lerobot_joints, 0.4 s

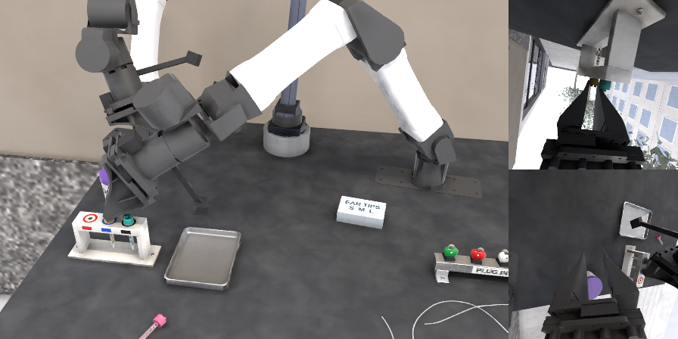R joints 10 -36 139 56 67 74, 220 -163 118, 26 45 -86, 80 40 45, 30. L joints 51 36 85 -1 78 -7, 418 -186 84, 37 -78 -49, 90 43 0, 14. Camera 1012 219 599, -81 -23 -54, -28 96 0
{"right_j1.pos": 10.3, "right_j2.pos": -36.4, "right_j3.pos": 139.3, "right_j4.pos": 56.0, "right_j5.pos": 66.8, "right_j6.pos": 74.4, "right_grip.pos": 40, "left_j1.pos": 50.8, "left_j2.pos": 36.1, "left_j3.pos": 85.0, "left_j4.pos": -0.7, "left_j5.pos": 78.2, "left_j6.pos": -7.0, "left_grip.pos": 18}

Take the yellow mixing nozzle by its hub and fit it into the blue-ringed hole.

{"right_j1.pos": 10.3, "right_j2.pos": -36.4, "right_j3.pos": 139.3, "right_j4.pos": 56.0, "right_j5.pos": 66.8, "right_j6.pos": 74.4, "right_grip.pos": 40, "left_j1.pos": 50.8, "left_j2.pos": 36.1, "left_j3.pos": 85.0, "left_j4.pos": -0.7, "left_j5.pos": 78.1, "left_j6.pos": -7.0, "left_grip.pos": 38}
